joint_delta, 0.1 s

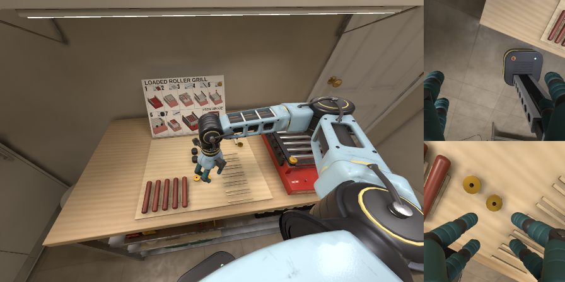R joints 87 56 -95 125 -95 85 -35, 382 -173 83, -1 0 -100, 25 -97 0, 37, tips 19 -27 131, 19 27 131, -19 27 131, -19 -26 131. L joints 6 126 23 105 134 -104 117, 349 340 387, 0 0 -100, 0 -100 0, 112, tips 19 66 131, 19 -66 131, -19 -66 131, -19 66 131. Torso joints 717. Base. Head -28 46. Camera 124 -38 559, 61 -33 -72, -48 -88 0

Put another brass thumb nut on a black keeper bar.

R494498494499489495501499t500499500i500500500m500500500r500500500 B500500500
